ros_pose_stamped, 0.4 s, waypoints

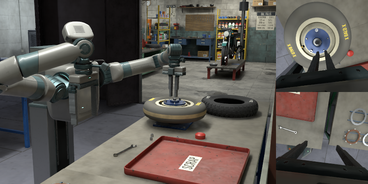R 392 -447 1011, 0 0 -100, 0 -100 0, 128. L 488 340 952, 0 -1 -100, 98 -18 0, 22. Base. Camera 1064 -1474 1354, -40 90 -20, 91 40 0
right_pose: {position: {x: 0.3920, y: -0.4466, z: 1.0109}, orientation: {x: -1.000, y: 0.000, z: 0.001, w: 0.001}}
right_gripper: {position: 0.1280}
left_pose: {position: {x: 0.4883, y: 0.3404, z: 0.9522}, orientation: {x: 0.768, y: 0.640, z: -0.005, w: 0.002}}
left_gripper: {position: 0.0222}
base: {forward: 0.0000, left: 0.0000, turn_left: 0.000}

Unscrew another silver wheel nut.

right_pose: {position: {x: 0.3920, y: -0.4466, z: 1.0109}, orientation: {x: -1.000, y: 0.000, z: 0.001, w: 0.000}}
left_pose: {position: {x: 0.4967, y: 0.4396, z: 0.9397}, orientation: {x: 0.848, y: 0.529, z: 0.000, w: 0.001}}
base: {forward: -0.0001, left: 0.0001, turn_left: 0.000}
